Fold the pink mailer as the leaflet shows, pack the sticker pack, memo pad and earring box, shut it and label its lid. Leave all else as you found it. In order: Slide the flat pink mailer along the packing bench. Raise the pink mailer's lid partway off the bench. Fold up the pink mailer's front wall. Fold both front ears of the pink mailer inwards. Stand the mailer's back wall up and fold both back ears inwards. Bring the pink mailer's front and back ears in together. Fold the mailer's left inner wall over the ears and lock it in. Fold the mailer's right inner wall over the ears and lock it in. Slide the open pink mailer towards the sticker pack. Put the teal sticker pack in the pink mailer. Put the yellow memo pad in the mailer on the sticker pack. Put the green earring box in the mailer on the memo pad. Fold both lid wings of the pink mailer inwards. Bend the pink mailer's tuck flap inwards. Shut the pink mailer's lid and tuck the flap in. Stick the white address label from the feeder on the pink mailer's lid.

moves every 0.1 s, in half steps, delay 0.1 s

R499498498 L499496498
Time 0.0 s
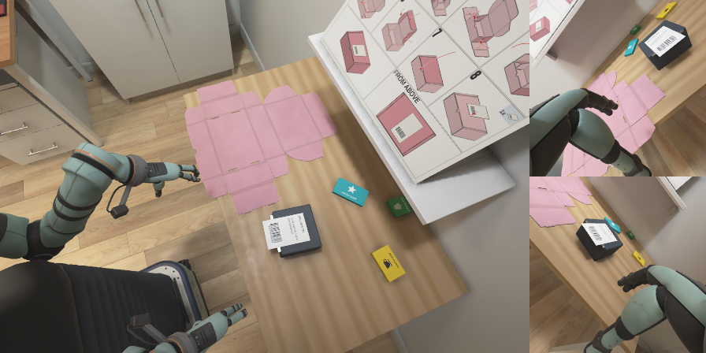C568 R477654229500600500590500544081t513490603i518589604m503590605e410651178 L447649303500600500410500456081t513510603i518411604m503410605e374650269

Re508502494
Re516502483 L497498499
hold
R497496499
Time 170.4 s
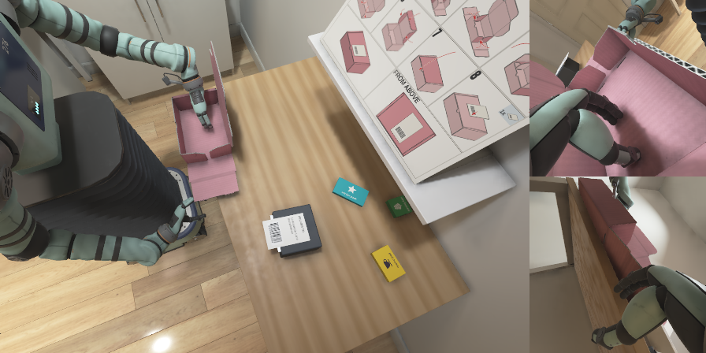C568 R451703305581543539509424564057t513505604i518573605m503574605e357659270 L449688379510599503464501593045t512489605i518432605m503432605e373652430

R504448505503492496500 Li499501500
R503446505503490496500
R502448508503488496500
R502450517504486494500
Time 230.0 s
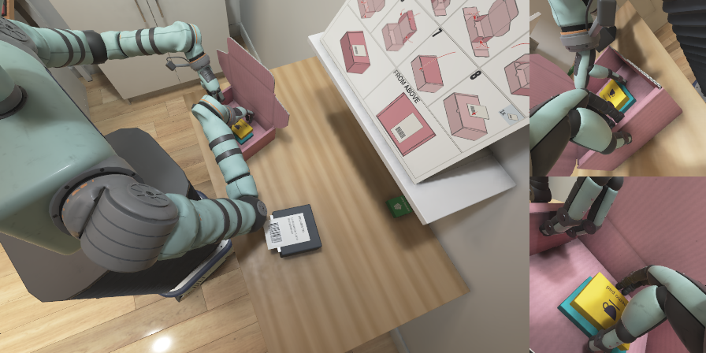C568 R479685370500600500572500570073t513497605i517581605m503582605e491654285 L458677391500600500430500572004t512469604i520453605m502452605e372640408

R518420467501514502500e482510495 Li497517492
R530440448503524505500e477518480
R544460430503534507500e467526463 Li498518491
R555476416503542507500e461528452 Li501521489
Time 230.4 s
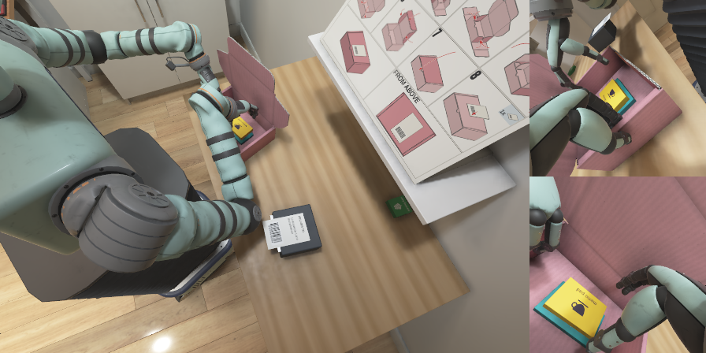C568 R483669364497600501579501561076t512495605i517583605m503584605e486656284 L458677391500600500430500572004t511468604i515453605m502451605e371640408

R565484413503544505500e465524450
R570490415504546505500e471518454 Li500520490
R575496420505546502500e481512456 Li498518491
R578498423504546500500e492506460
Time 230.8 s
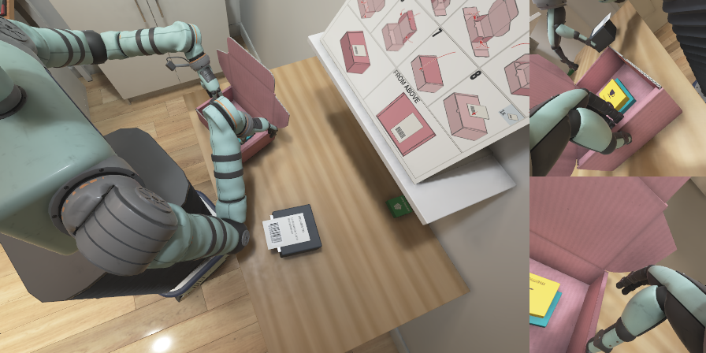C568 R497666346493599507594505533076t512495605i517584605m503584605e479662273 L458677391500600500430500572004t512469604i519453605m502452605e372640408

R580500426504546500500e500502462
R583502429506546499500e505498464
R585504433508546498500e513494463
R587508436509546496500e520492464
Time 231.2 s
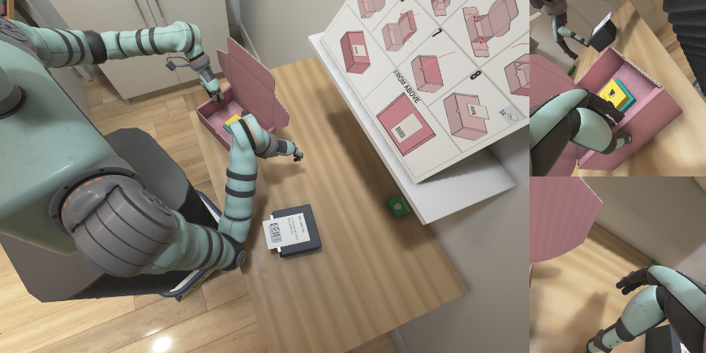C568 R515666330495599514600505500076t512495605i517584605m503584605e478662264 L458677391500600500430500572004t512469604i520453605m502452604e372640408

R590510442509544491500e527488463
R591512445510544489500e529484464
R592514447510544489500e529482468
R593514449511544486500e529484477
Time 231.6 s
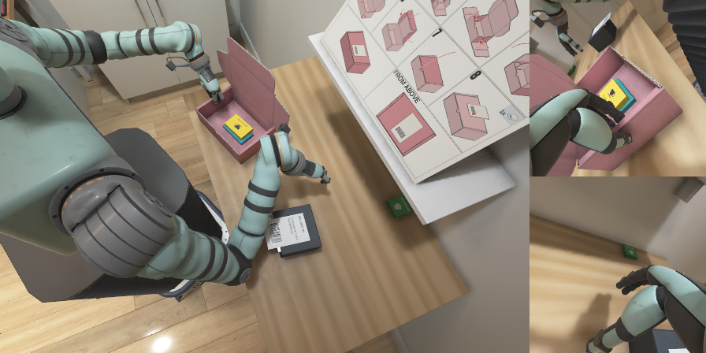C568 R535669318505598522594502467076t512495605i517584605m503584605e483660256 L458677391500600500430500572004t512469604i520453605m502452604e372640408

R594514451511544486500e528484484
R592514451511542486500e530484492
R592514451511542486500e530484499
R594514451511544486500e532482507
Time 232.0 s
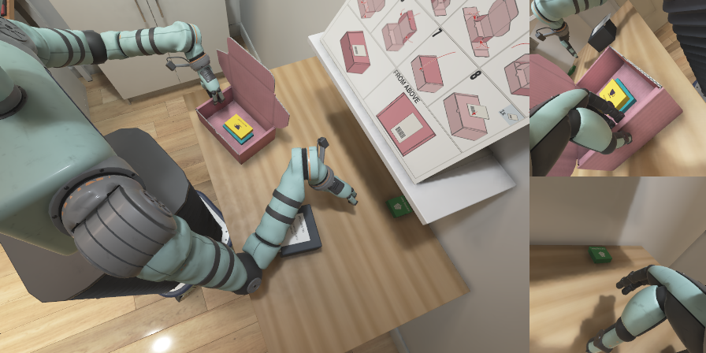C568 R556672308522594525579498438076t512495605i517584605m503584605e489656252 L458677391500600500430500572004t512469604i520453605m502452604e372640408

R593514453512544488500e534480515
R593516458511542486500e538478524
R592518474510542484500e543474539
R589520495511542481500e550468558
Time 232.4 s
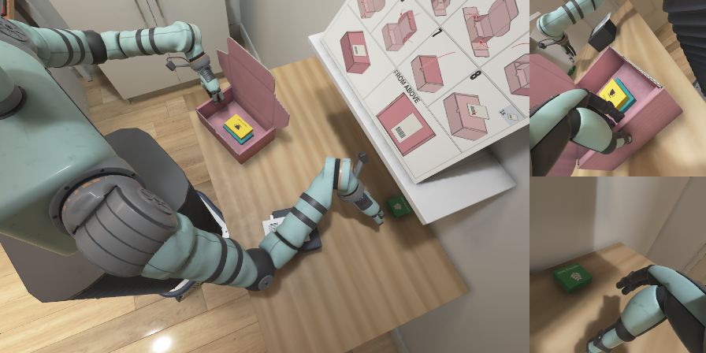C568 R578676298538590523554499416076t513495605i517584605m503584605e496652255 L458677391500600500430500572004t512469604i520453605m502452604e372640408

R582520514510536480500
R571516524507530483500
R541506516504518489500
R511498504
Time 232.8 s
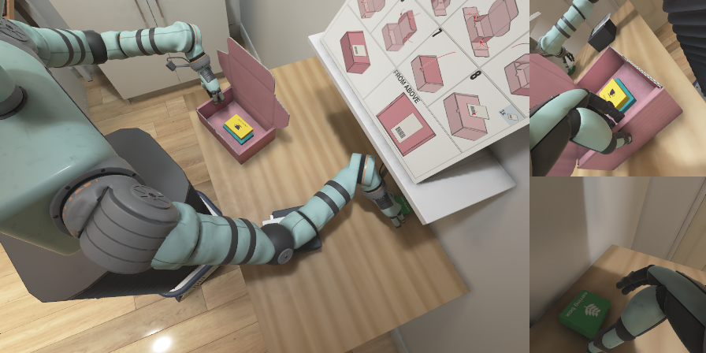C568 R597681300554582516529500404076t513495605i517584605m503584605e507644269 L458677391500600500430500572004t512469604i520453605m502452604e372640408

Lt504472486m502511495
hold
hold
hold
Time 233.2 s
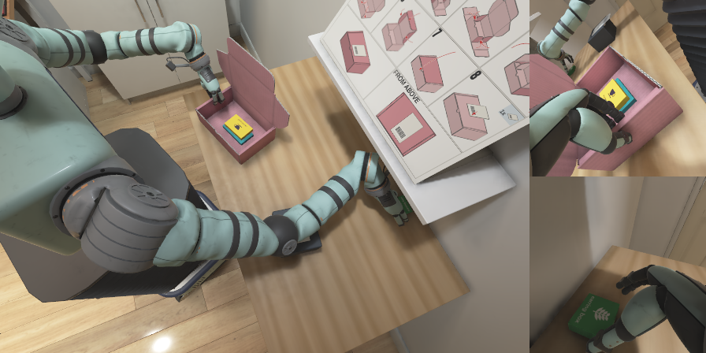C568 R598682300556581515527500404076t513495605i517584605m503584605e508643271 L458677391500600500430500572004t513469604i520453605m503452605e371640408

R498496501
R496496502
hold
hold
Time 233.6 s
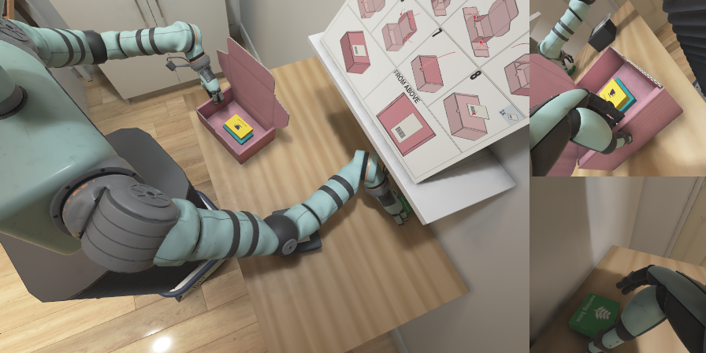C568 R598682301556581515527500404076t513495605i517584605m503584605e508643272 L458677391500600500430500572004t513469604i520453605m503452605e371640408

hold
R514508502502494499500
R527520505502490499500t500503500i500497500m500498500 Lt504472485i496519490
R523522502501492497500t500505500i500495500m500495500
R512518503i500495500
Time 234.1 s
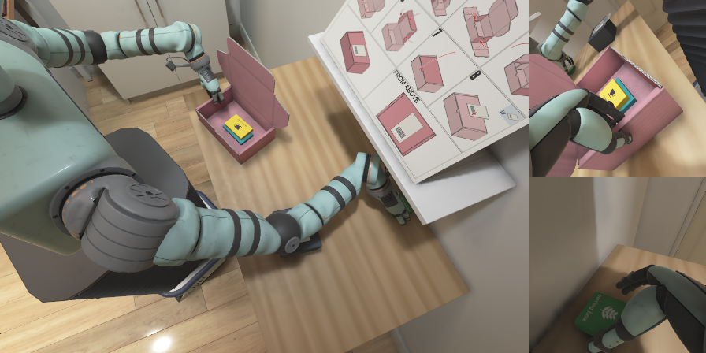C568 R602684301556581518530500405075t513495605i517583605m503583605e510641273 L458677391500600500430500572004t513469604i520453605m503452605e371640408

R504508500500498500500t500504500i500495500m500495500
R500498500t500504500i500495500m500495500
R497496499t500504500i500495500m500495500
Rt500504500i500495500m500495500
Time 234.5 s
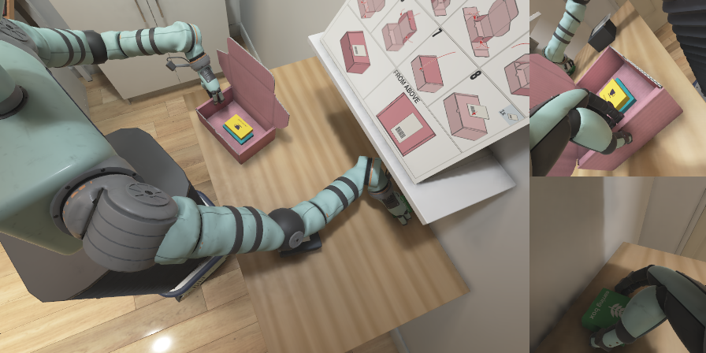C568 R604687302556581519532500405063t513501605i517576605m503577605e511640274 L458677391500600500430500572004t513469604i519453605m503452605e371640408

Rt500504500i500495500m500495500
Rt500504500i500495500m500495500
Rt500504500i500495500m500495500
R497494499t500499500i501500500m500495500
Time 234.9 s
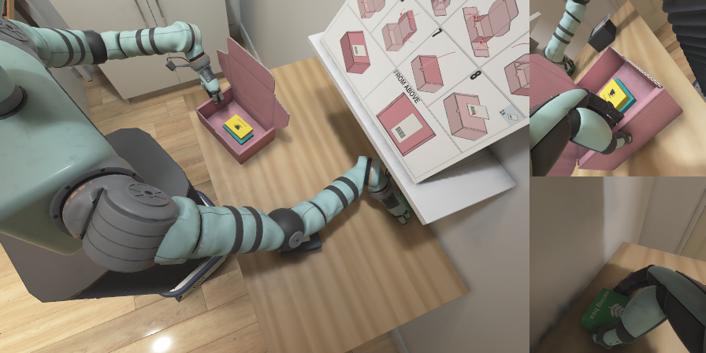C568 R604687302556581519532500405054t513505605i517571605m503572605e511640274 L458677391500600500430500572004t513469604i519453605m503452605e371640408

R497488499t500501500i501500500m500499500
R495480498t500508500i500496500m500499500
R483476493t501515499i499491499m500498499
R470474488t501518499i499489499m500495499
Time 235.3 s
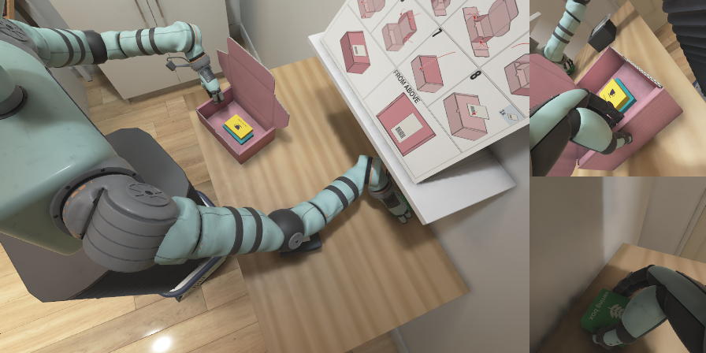C568 R603686302556581519532500405053t513505605i518570605m503570606e510640273 L458677391500600500430500572004t513469604i519453605m503452605e371640408

R466478485
R470484488t501518498i500488499m500493499
R482490495
hold
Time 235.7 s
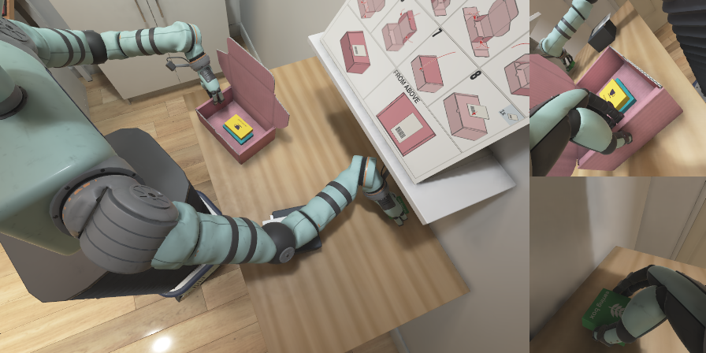C568 R597681299556581519533500405050t513507605i518569605m503570605e506645267 L458677391500600500430500572004t513469604i519453605m503452605e371640408

hold
R459486484498482514500e484514452
R419474470498462528500e463526414
R406472479499452529500e457524419
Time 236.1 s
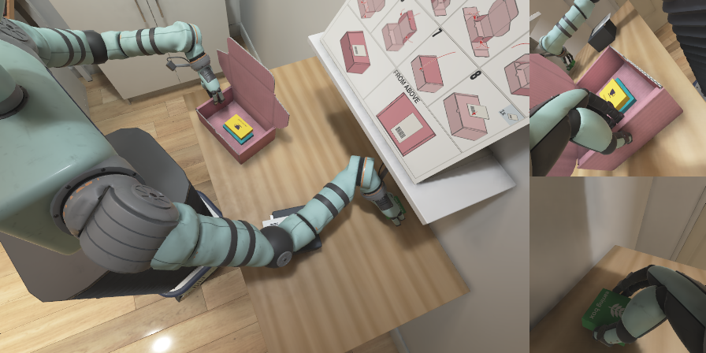C568 R593681298551583521537501407049t513507605i518569605m503569605e504647262 L458677391500600500430500572004t513469604i519453605m503452605e372640408

R408474498498450528500e463516438
R409478519499448525500e469512455
R409478537501446521500e475510467
R409480546503446521500e480506476
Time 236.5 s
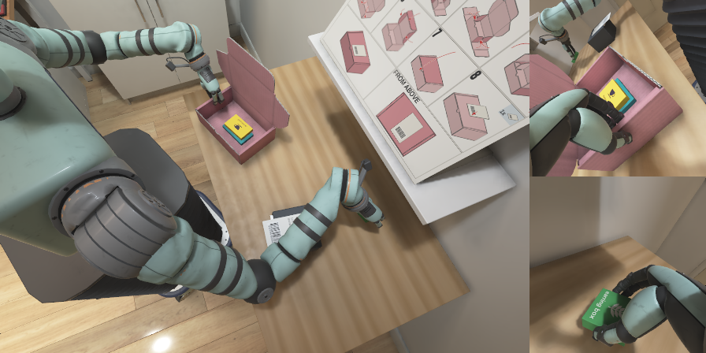C568 R572676297523591534568510427049t513507605i518569605m503569605e495652247 L458677391500600500430500572004t513469604i519453605m503452605e372640408

R408480549502446519500e486504485
R409478550504446518500
R409480550504444518500
R410480552502444519500
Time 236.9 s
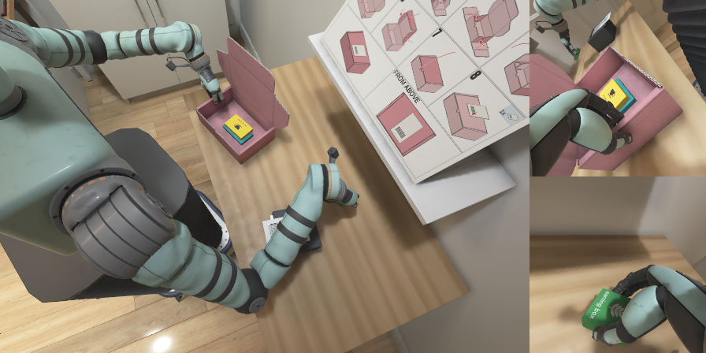C568 R551672308495592540589522460049t513507605i518569605m503569605e491653243 L458677391500600500430500572004t513469604i519453605m503452605e372640408

R408482553502444519500
R409482555506444517500t500517498
R410482557508446516500
R410484558510446511500 Lt505472486i497520490m501511494
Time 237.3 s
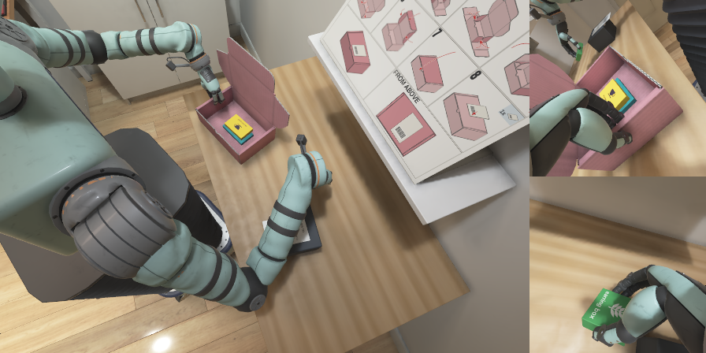C568 R531668320468588534594534500050t513507605i518569605m503569605e491653244 L458677391500600500430500572004t513469604i519453605m503452605e372640408

R414486561514446506500
R416490565517446503500e486518536
R415492567521446501500e476522543
R416492569523446498500e476520543
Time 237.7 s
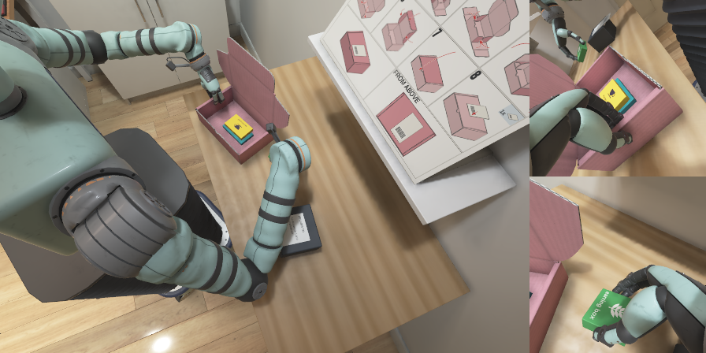C568 R511666333452584525584536540050t512507604i518569605m503569605e491655250 L458677391500600500430500572004t513469604i518453605m502452604e372640408

R417492571525448497500e476518547
R421496576527448496500e473518551
R427500579528450493500e470516554
R431504582531454492500e469514555
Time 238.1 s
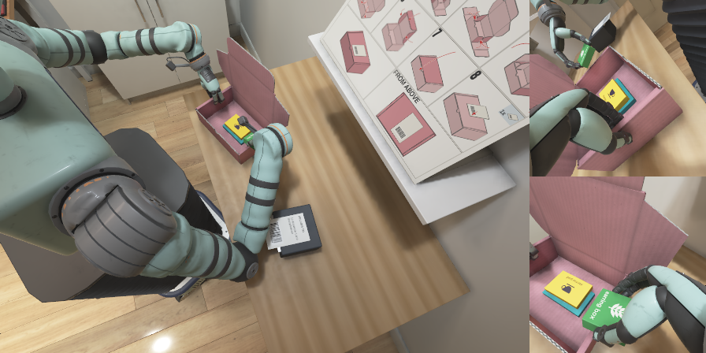C568 R493665349445581519561524575050t512507604i518569605m503569605e485659260 L458677391500600500430500572004t513469604i518453605m502452604e372640408

R436510579531456492500e470512552
R452528565525468492500
R469546546515480495500e484504519
R483550526e504498503
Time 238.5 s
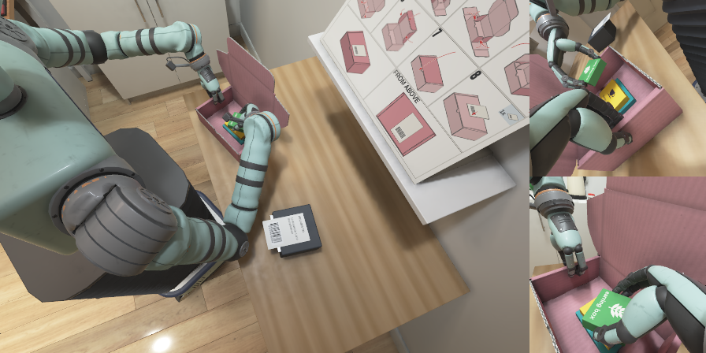C568 R480669366444581518535503594050t512507604i518569605m503569605e478662271 L458677391500600500430500572004t513469604i518453605m502452604e372640408

R496544511504498498500e503500496
R501532502
R500520500t501513499i500491499m500495499
R499510498t500504500i500497500m500498500
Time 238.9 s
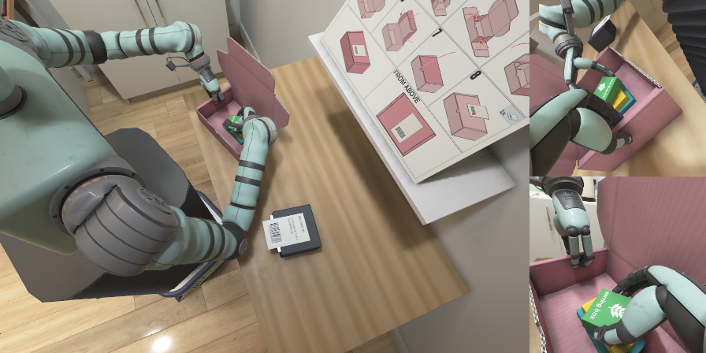C568 R478679370445581518531500595050t512507604i518569605m503569605e478662270 L458677391500600500430500572004t513469604i518453605m502452604e372640408

Rt500499500i500501500m500501500
Rt500499500i500502500m500502500
Rt500499500i500502500m500502500
Rt500498500i500502500m500503500
Rt500495500i500506500m500507500
Rt500491500i500510500m500513500
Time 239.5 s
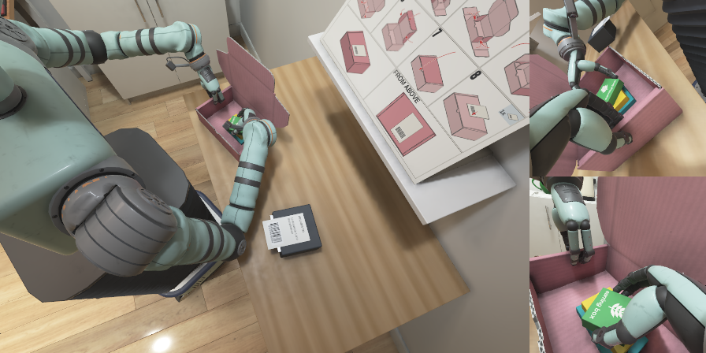C568 R478680370445581519531499595055t512504604i518571605m503571605e478662270 L458677391500600500430500572004t513469604i518453605m502452604e372640408

Rt500493500m500514500
Rt500497500m500508500
Rm500501500
Rm500497500
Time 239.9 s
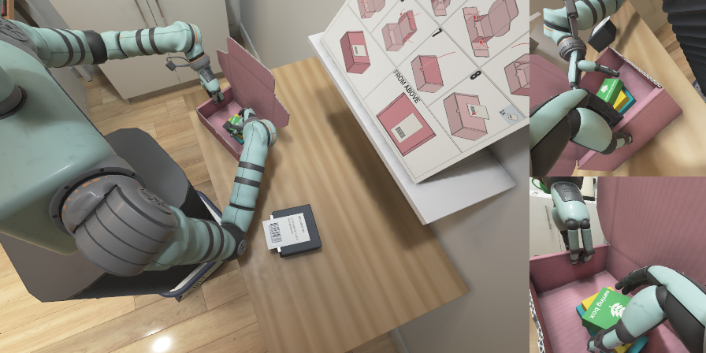C568 R478680370445581518531500595073t512497604i518581605m503583605e478662270 L458677391500600500430500572004t513469604i518453605m502452604e372640408

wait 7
R499500498 L499498498
Re496490500 L499500498e501494493
Re493478499 Le502488486
Re490468498 Le501482479
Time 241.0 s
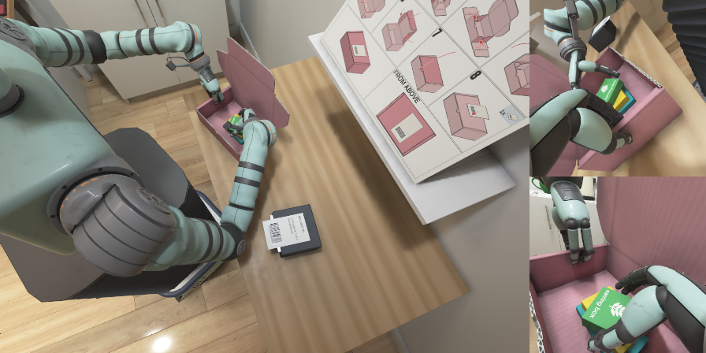C568 R478681370445581518531500595072t512497604i518581605m503582605e477662270 L458677391500600500430500572004t513469604i518453605m502452604e372639408

Re488466499 Le503478479
R499498498e489464501 L499498498e503478479
R499498498e492468502 Lt504471485i499519490m502511494e503480483
Re492476502 L499496498e503482488
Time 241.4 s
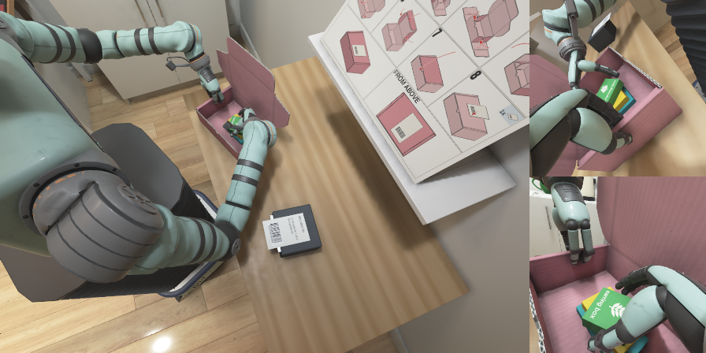C568 R478680370445581518531500595072t512497604i518581605m503582605e475654270 L458677391500600500431500572004t513469604i518453605m502452604e372635403

R499496498 Le503490492
hold
hold
hold
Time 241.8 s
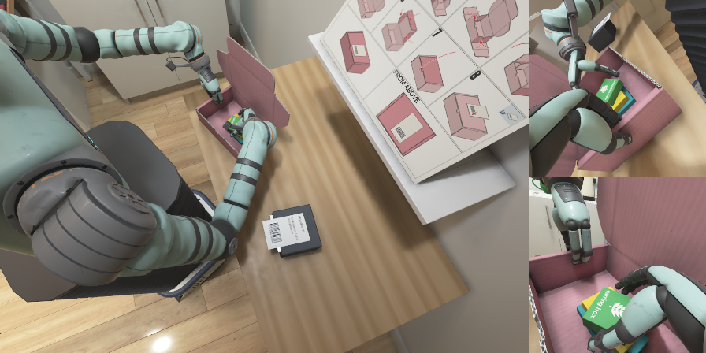C568 R478680370445581518531500595072t512497604i518581605m503582605e474651270 L458677391500600500430500572004t512469604i516453605m505452604e372632401

hold
R501452497 Lt504474488i501517492m500509496
R502410495501496497500t500503500i500498500m500497500 Lt502488496i500508497m500504498
R506408488505488491500t500508500i500492500m500492500 Lt500501500i501500500m499500500
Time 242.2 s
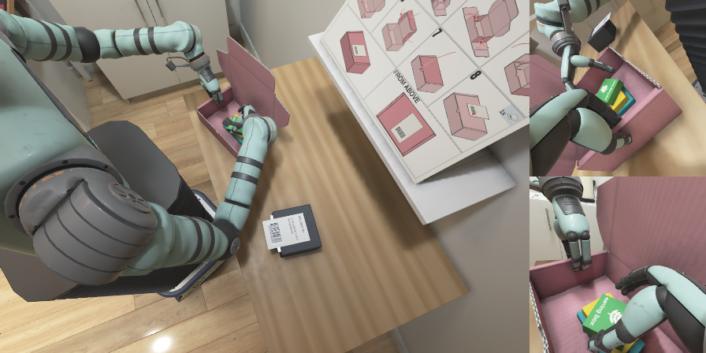C568 R478674370445582518531499595072t512497604i518581605m503582605e475651270 L458677391500600500430500572004t512469604i515453605m505452604e372632402

R510424484508480485500t500512500i500489500m500488500 L499492498i501499500m500499500
R517446476510470475500t500511500i500489500m500488500 L499472498t501501500i500498500m500498500
R525460468515462466500t500503500i500498500m500496500e540480485 L499448498t501501500i500498500m501498500
R527470463518456463500t501505500i500497500m500499500e535482481 L495430498501502497500t501503500i500497500m500496500
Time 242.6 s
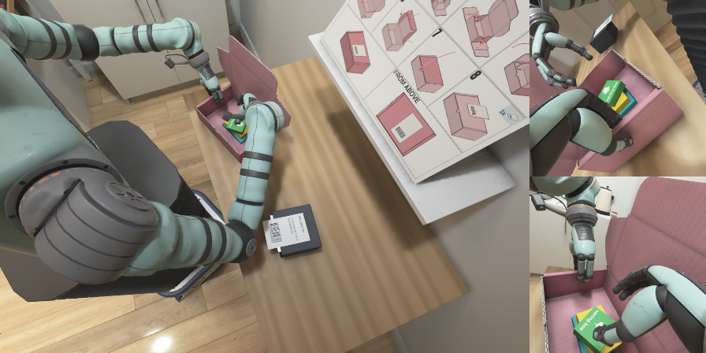C568 R482659365456588515512489599049t512509605i518570606m504569605e485647268 L458673391500600500430500572009t512472604i516451605m505450605e372631403

R527474463518454463500t500501500m500498500e538480477 L488420499504508494500t501510500i501490500m500490500
R528474462518454463500t500504500i500495500m500495500e536478478 L480428510509526482500t500514500i501486500m499489500
R530474461518454463500t499500500i500499500m500498500 L474440524515540471500m499489500
R527476460519454462500t500507499i500496499m500498499 L472444529516546464500i501493500
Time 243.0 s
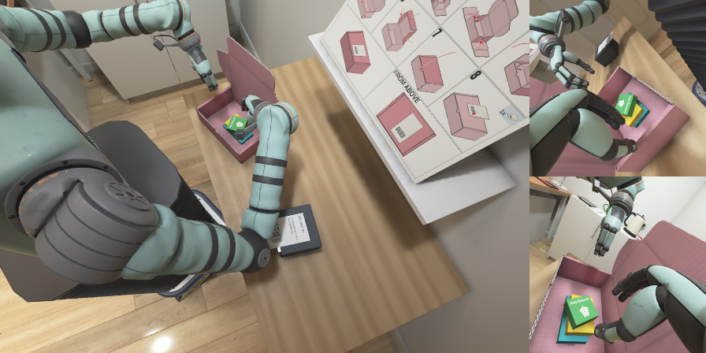C568 R489654357478596516473478594043t513511605i518567606m504567605e492642263 L455658393511599505441502581029t513482605i516440605m504440605e368625408

R527478460521454461500t500501500i500498500m500498500 L472448529518548463500
R527476460522454463500t501503500i500497500m500498500 L478452533521546461500i501499500
R529476459523456465500t501508499i500494500m500496500e514488473 L490458534521544461500
R530478461523456465500t500501500i499500500m500499500e509490478 L509470538521542461500
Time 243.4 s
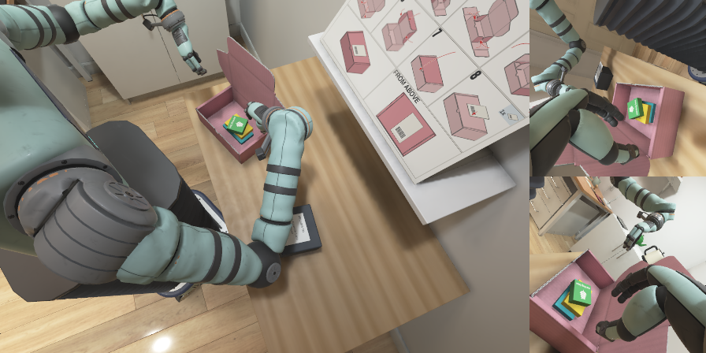C568 R497649349499596529436477573038t513514604i518564605m504565605e498638256 L451647401542590510474502596038t512486604i517436605m504435605e360623409

R531480467522454463500t500499500i500501500m500501500e511488481 L525480543523542460500
R534482479525454464500 L532484544523540460500
R537484493526456466500m500501500 L534488539522536463500
R537484509527456465500 L528490531517528470500
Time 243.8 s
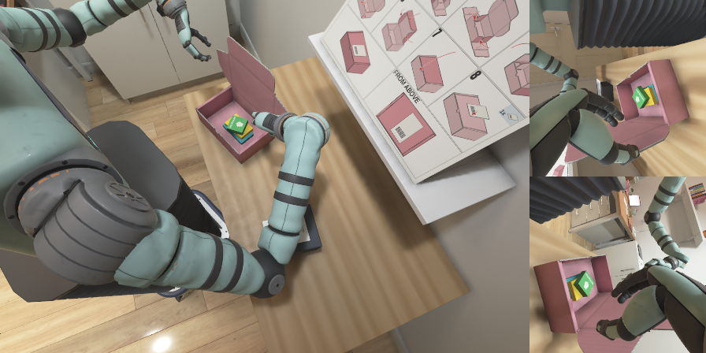C568 R504645344511587548410488543037t513515604i518564605m504565605e500636251 L458642410570572505504489599038t512486604i518436605m504435605e364624408

R538486519527456465500t500499500 L518492523512518479500
R540488523527456465500 L508494512508510489500
R539488526527456465500e509494542 L502494504505504496500
R533488522524464471500
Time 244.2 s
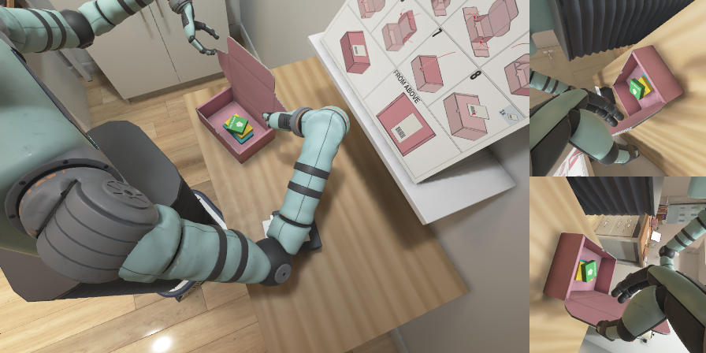C568 R514642349512571570401508509038t513514604i518564605m504565605e503634257 L462641414579561501515480597038t512486604i518436605m504435605e369625408

R524490517518474478500
R512494507510486489500
R503496501503496496500
hold
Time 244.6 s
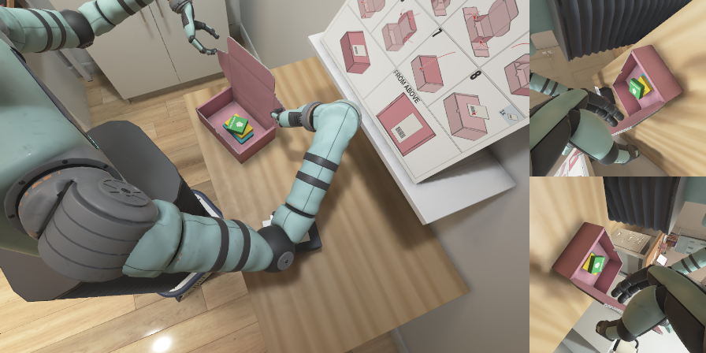C568 R518641352507561579402520493038t513514604i518564605m504565605e504632263 L462641415579561501515480597038t512486604i518436605m504435605e369625408

hold
R486518513 L513518485
R475536527500502500500t500503500i500497500m500498500 L527538474t501497500i500502500m500502500
R480530523t500505500i500495500m500495500 L523534478t501494500i500505500m500504500e525526477
R488516512i500495500 L511518486
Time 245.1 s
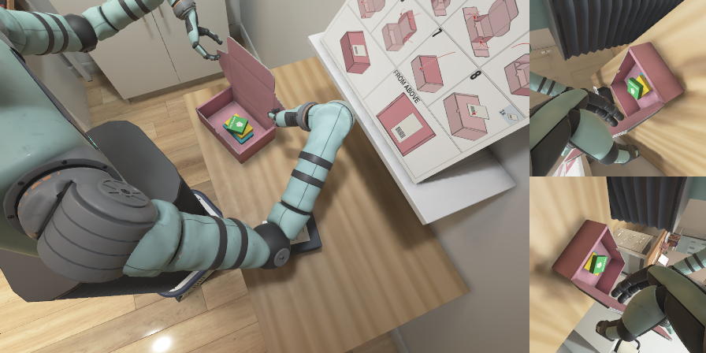C568 R516645356508561579402521494037t513514604i518564605m504564605e502635265 L465645412579561501515480597038t512486604i518436605m504436605e371628406

R493506503t500504500i500495500m500495500 L505506491t500495500i500504500m500504500
Rt500504500i500495500m500495500 Lt500496500i500504500m500504500
R497496499i500495500m500495500 Lt500496500i500504500m500504500
Rt500504500i500495500m500495500 L497496499498500501500t500496500i500504500m500504500
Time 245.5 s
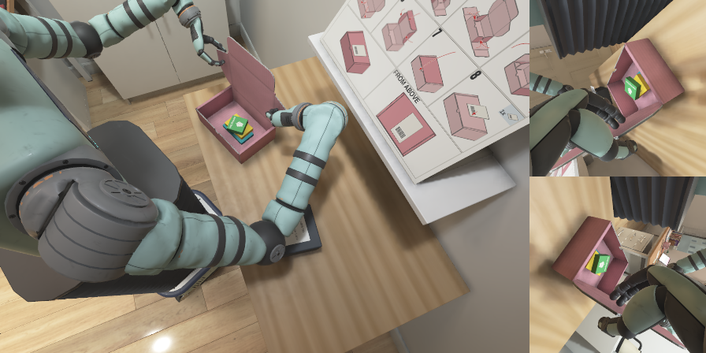C568 R514648357508561579402521494026t513520604i518557605m504558605e500636266 L467648410579561501515480597026t513480605i518441605m504441605e373630404

Rt500504500i500495500m500495500 Lt500496500i500505500m500504500
Rt500504500i500495500m500495500 Lt500496500i500504500m500504500
Rt500504500i500495500m499500500 Lt500496500i500505500m500504500
R496498497500502500500t500499500i500494500 L497496495t500501500i500505500m500504500
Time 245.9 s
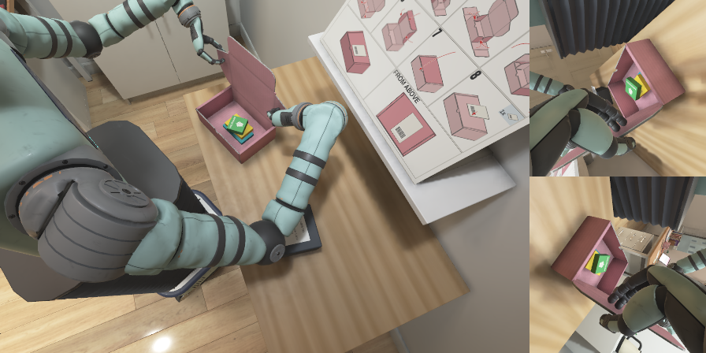C568 R514648358508561579402521494017t513523604i518551605m504554606e500636266 L467648410579561500515481597017t513476605i518447605m504445605e373630404

R484498490499508503500i500494500m500501500 L488498484498494501500i500505500m500499500
R469498482499514507500 L480498472495488503500i500505500
R463496482494516512500t501514496i499494497m501495498 L482496467490486507500i500505500
R464496490491518513500t502526491i499487493m501491496 L488496466487482511500i500505500
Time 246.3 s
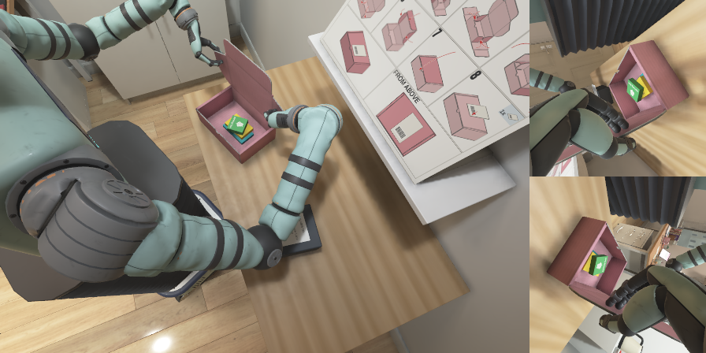C568 R511648356511562578402518500016t513522605i518545606m503554606e498638263 L465648407578562503510483598015t513477605i518452605m504446605e370631402

R470498501491532513500t502525491i499487493e471520496 L497498470489468510500t500494499i500504499m500502500
R474498506494548510500t502517494i499488494m500493497e454530497 L503498474490452507500t501483495i499508496m500505498
R477496507495554509500t502517493i497489494m500492497e450532497 L503496474490446507500
R475496508496556511500t503521490e451530504 L503496474489446505500t502483494i499507496m500505498
